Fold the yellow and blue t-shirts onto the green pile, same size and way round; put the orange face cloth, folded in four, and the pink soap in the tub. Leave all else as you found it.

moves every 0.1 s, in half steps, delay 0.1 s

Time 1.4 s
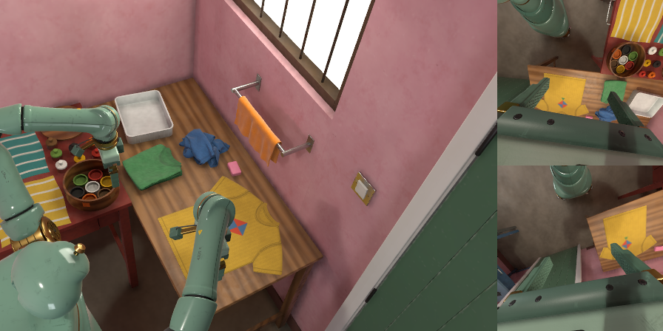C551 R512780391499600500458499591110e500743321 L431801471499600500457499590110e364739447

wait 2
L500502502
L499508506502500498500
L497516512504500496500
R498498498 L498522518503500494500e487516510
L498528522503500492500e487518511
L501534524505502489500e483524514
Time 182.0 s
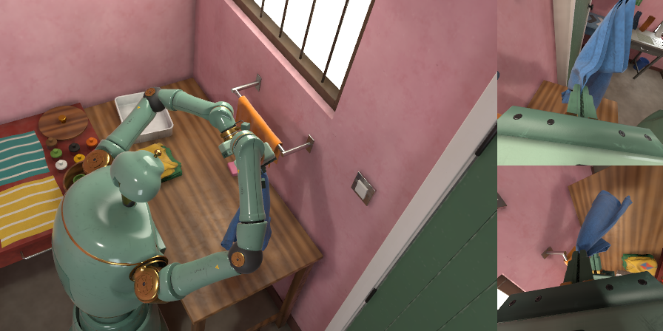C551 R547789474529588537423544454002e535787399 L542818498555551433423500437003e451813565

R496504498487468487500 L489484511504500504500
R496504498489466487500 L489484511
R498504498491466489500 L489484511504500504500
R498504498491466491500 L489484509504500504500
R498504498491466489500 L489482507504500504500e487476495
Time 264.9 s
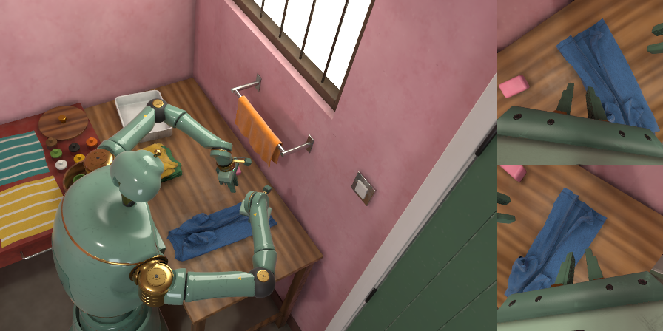C551 R554892497508594533597500476022e553841407 L533892532533594492476500403024e452831569

hold
hold
R506506503502500500522 L508506503500502498520
R517516508 L519514508
R530526513504498500500 L532526515498504496500
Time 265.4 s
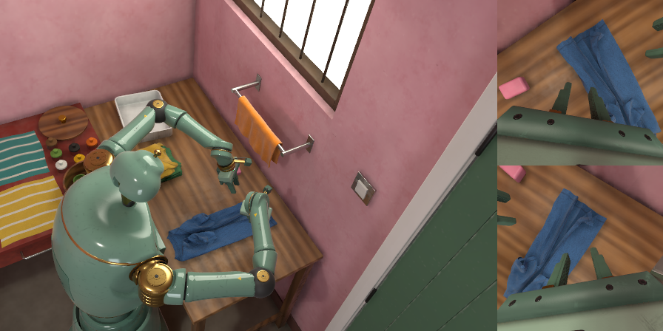C551 R556894498508594534597500475044e553842407 L535894533533594492475500403044e453832568

R536532516506496497500 L542532519497506494500
R540534518506498497500 L545536521497508494500
R540534518506498499500 L544534519499506494500
R538536518506498499500 L544536519499506492500
R538540516506498497500 L544538517497506492500
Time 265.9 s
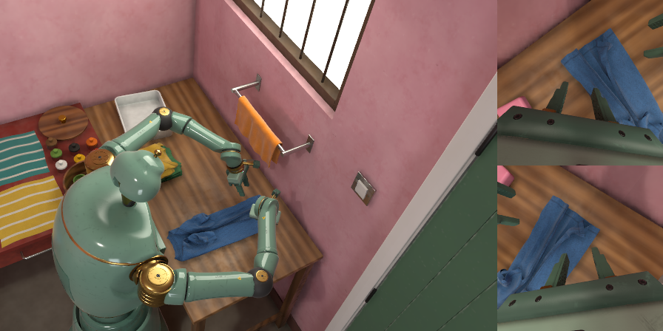C551 R566903503508592539598501478044e552849410 L547903539537592488470500405044e458840565

R536540518504498498500 L542540517497506494500
R534542518502496500500 L538542516
R534544518502496500500 L538544516500504498500
R532546517504496498500 L536544514
R526538513 L530536513500502496500
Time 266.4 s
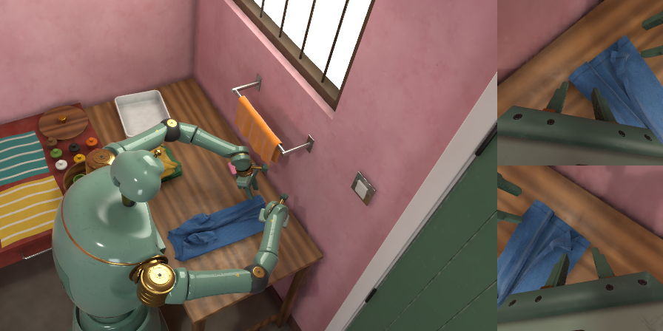C551 R576915507507591541598500481044e549856417 L557915544538591485466499406044e466849558

R519526508 L521526510
R509512505 L511512505
R502502502500500500500
L500498498502500500500
hold
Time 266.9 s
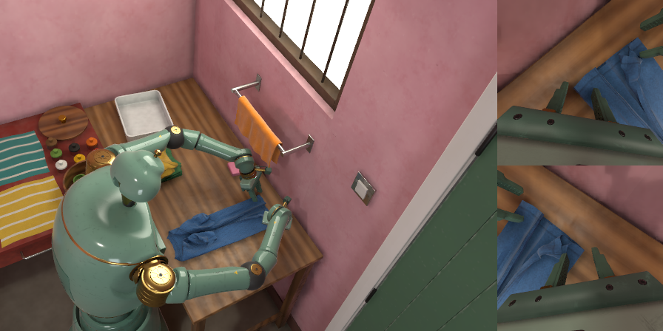C551 R579919509507591541598500482044e548858420 L560919545540591485466500406044e468851555

hold
R498502500 L500502498
R496506502 L500504498
R496508504 L502506496
R498506504 L502504496
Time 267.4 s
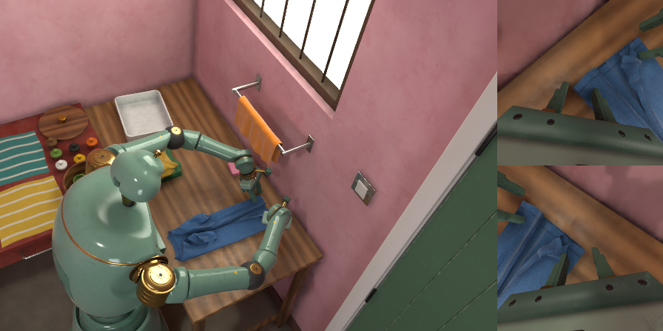C551 R578920509508591541598500482044e547858420 L560920545539591486466500406044e469852555

R500504502 L502504498
R500504500 L500504498
R498504502
R498504502
R500504502 L500504500
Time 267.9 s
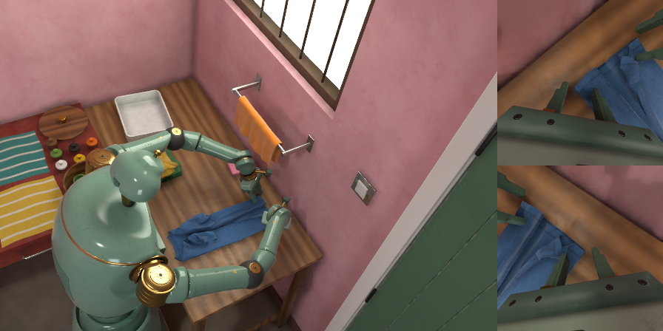C551 R578921510508591542598500482044e547859421 L560920544540591486466500406044e469852554

hold
hold
R500504500
R500506500
L502504500
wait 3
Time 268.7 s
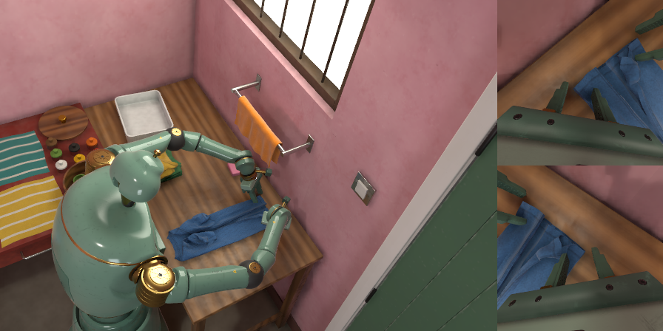C551 R578921510507591542598500482044e547859421 L560920544539591485465500406044e469852554

R498504500500500500460 L500504496500500500460
R492504503500500500460 L497504492500500500460
R490506503500500498468 L495504492502500500474
R488506501 L495504491
R486506502 L495506489500500500500
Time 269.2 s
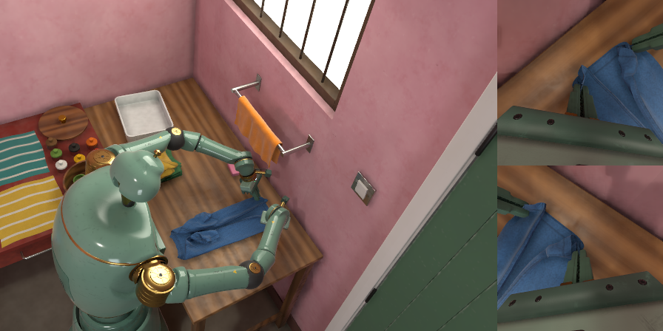C551 R576921511508590542598500482002e547859421 L560920543540591486465500406003e469852555

R488506501 L495506489
R490506501 L495504491
R492506499
R494506499 L497506494
hold
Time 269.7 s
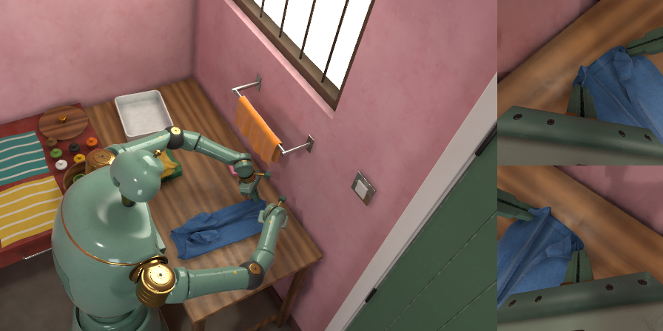C551 R575921511508590542598500482002e547859420 L559920541540590485466500406003e468852555

hold
hold
hold
R498508500
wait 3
R489498493498502502500 L489496495498500502500
R481488488498502504500 L479486490498500504500
R474472481497502506500 L468472485496498504500
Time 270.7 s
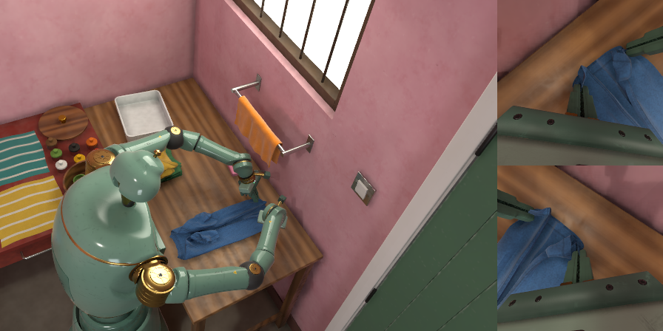C551 R573920510507591542598501481002e548859419 L558920540539591485466499406003e467851557

R467458475497502508500 L458462483495496507500
R463452472497502508500 L454456481495498507500
R463454472497502508500 L456456481494498505500
R463454474499500508500 L458454481494500505500
R461454474499498508500 L458454481494502505500
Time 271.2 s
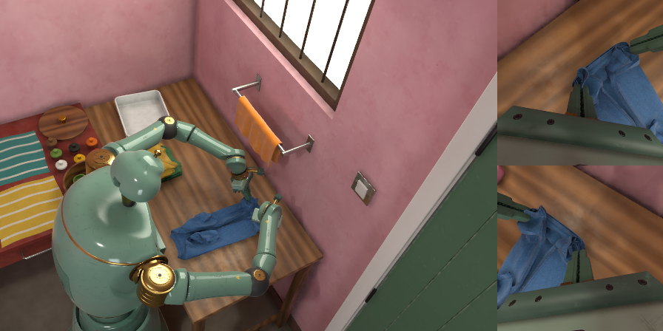C551 R565910504502592540598506480002e551853410 L547910535536592482468494406003e459844564

R461452474499498506500 L458454481494502505500
R461452474499498506500 L458454481494502505500
R461454474499498508500 L457454479494502505500
R461456474499498508500 L457456477494502505500
R459458472499498506500 L455460477495502507500
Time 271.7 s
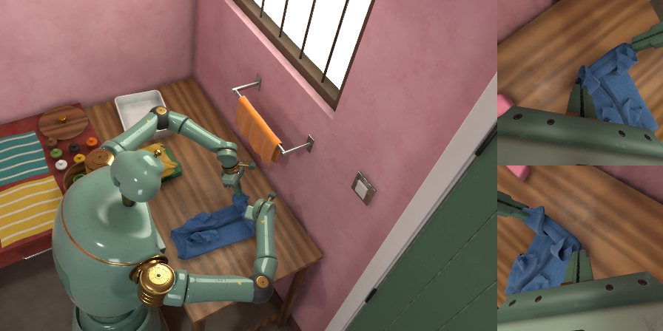C551 R555898498496592539597512481002e553847403 L537898530533592477466488407003e452838569

R454458471497498506500 L455460479497504506500
R453462471497496508500 L453462475497504506500
R453464471495496509500 L451464475495504509500
R453468471495496507500 L451468473495504509500
R453472471495496507500 L451470473497504508500
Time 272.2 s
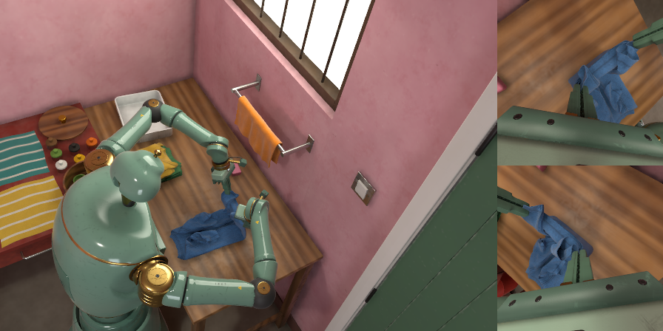C551 R543888490490592537597517483002e554842398 L525888523527592473465483408003e446833572

R452480469497496508500 L449482474497502508500
R450490469497498508500 L449492474495502507500
R446504470495498509500 L447504472495504507500
R446514470495496507500 L447512472495504507500
R448520470495496507500 L448520470497504508500
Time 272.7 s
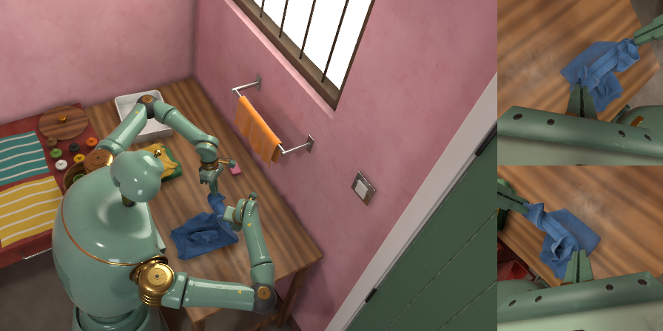C551 R530885482483593533596523485002e553843393 L511885516520593469463478410003e441832574

R448524470497496506500 L448524470497504508500
R451528471497496506500 L449528472497502506500e487510506
R451530473497498506500 L451530473496502504500e485512506
R453534473497498506500 L453534475496502504500e488516503
R455536473498498504500 L455536475496502504500
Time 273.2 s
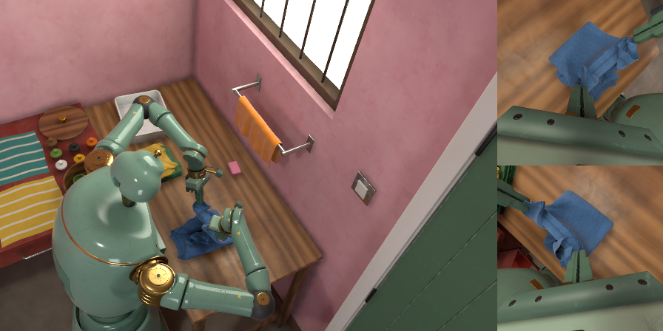C551 R516893475477593530595528487002e553848390 L498893508515593466462473411003e437836575

R455540473498498504500 L455540475496502504500
R457540475496498504500 L457540477496502504500
R459540476498498504500 L459540476498502504500
R459542478498498504500 L459542476
R461544478 L461544476498502502500
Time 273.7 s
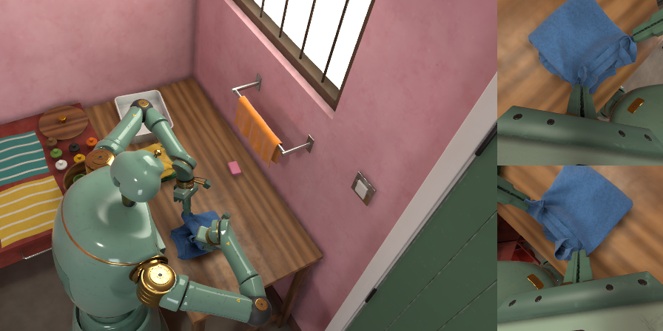C551 R505904468474592528594531488002e551856388 L487904502511593464462470413003e436842576

R463544478 L462542480
R470536483 L470534483
R478524486500500502500 L476526487
R487512491 L487514493
R496504496
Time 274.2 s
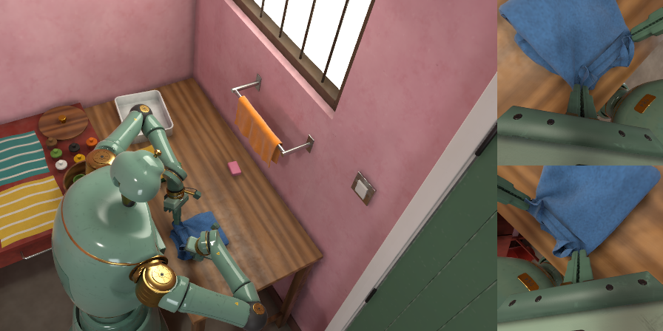C551 R498913464472592527594532488002e549861387 L479913497509592463462469413003e434848576

hold
hold
R500498500500500500531 L500498500498500502530
hold
L500500498500500500500
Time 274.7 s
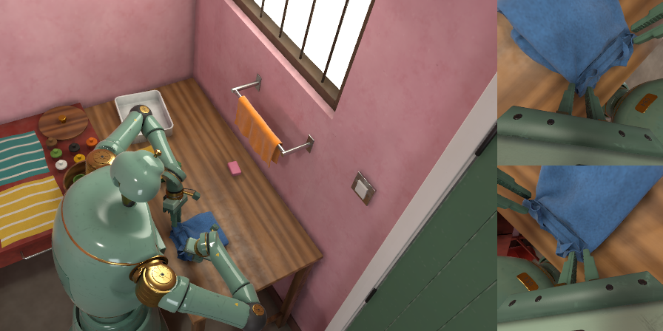C551 R498913464472592527594532488033e549861387 L479913497509592462462468413033e434848576

hold
R498500498
R496500498 L496498500
R494500497 L494498499
R491498495 L490498497
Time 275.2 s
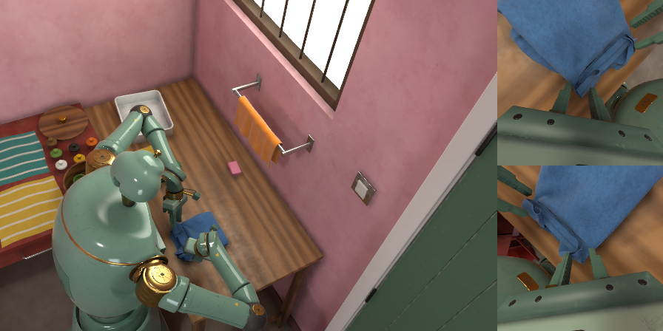C551 R497913464472592527594532488033e549862387 L479913497509592463462468413033e434848576

R491496491 L488498497
R491494491 L488494499
R493488491500498500500 L490488501
R501478492502494496500 L495478507502504496500
R509468493503490494500 L499468512503510494500
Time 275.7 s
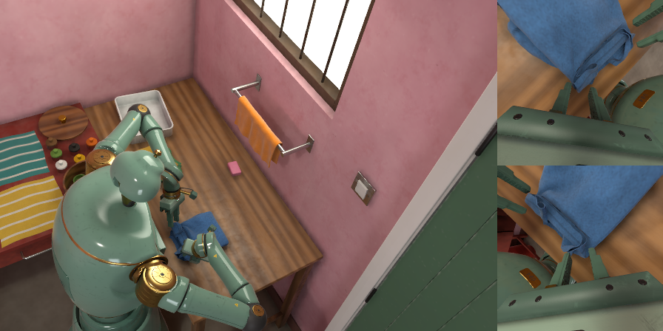C551 R495911462473592527594531490033e550860386 L476911497510592463461469413033e432847577

R518458496505488491500 L506458517503514492500
R526454499505484491500 L517454522503516492500
R535460508507480491500 L527458525503520490500e494464503
R542468517507476491500 L537468524503524490500
R547478529507472491500 L549480525503528490500
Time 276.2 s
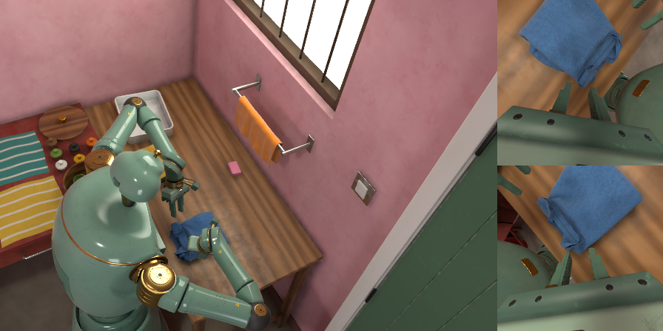C551 R503900463475593528597524507033e551852384 L482900503512592463444476421033e430839578

R552486536509468491500 L557488524503532490500
R555492538509468491500 L559492524505532487500
R555492538509470489500 L561492523505532487500
R553492540509470489500 L561492523503532488500
R553494540507470491500 L561492523503532488500
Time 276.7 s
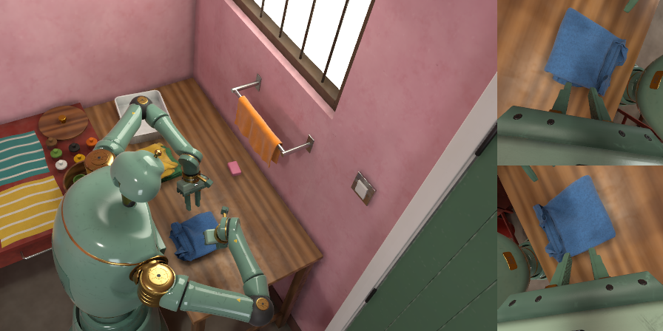C551 R517898473475593528592514536033e553847388 L497898510511592463421485440033e437836576

R544494533505476493500 L548494519503526490500
R531494523505482493500 L534496512503518494500
R515496510 L517498506502508496500
hold
hold
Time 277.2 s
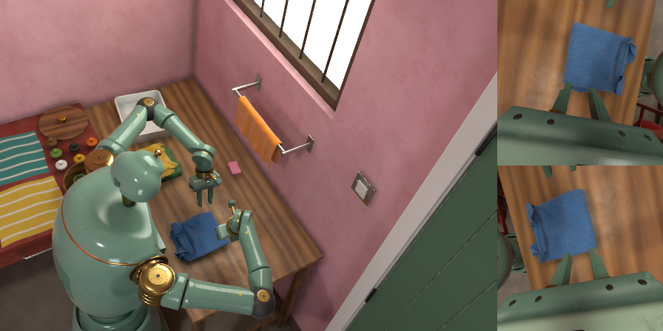C551 R525897478475593528587509549033e553845392 L505897513511592463413491451033e442835574

hold
R502508502500500500521 L502508500500500500521
R504518504502498502500 L506518499
R507530507 L508528499498500500500
R507538507 L510536499498498498500
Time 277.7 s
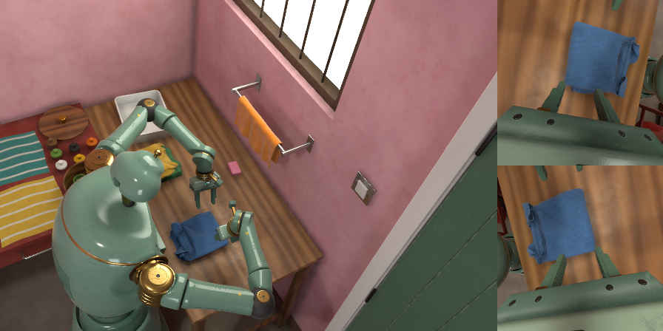C551 R526901479474592529586509549054e553848392 L507901513511592462413490451054e443837574

R507540507502500502500 L510540499498498498500
R509540507502498504500 L510540499498498498500
R511540509 L510540499498498498500
R509540509502498502500 L510540499498498498500
R505532508 L508532499498498500500e508512495
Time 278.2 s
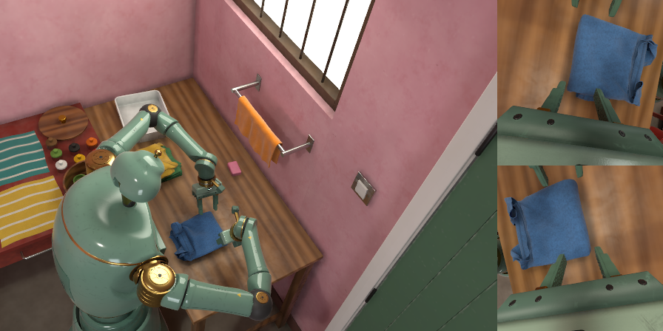C551 R528912482471591530585510551054e552854394 L509912513512591461414490450054e445844573

R504524504 L506522499498498500500
R502512502 L504510500
hold
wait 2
R500498498
hold
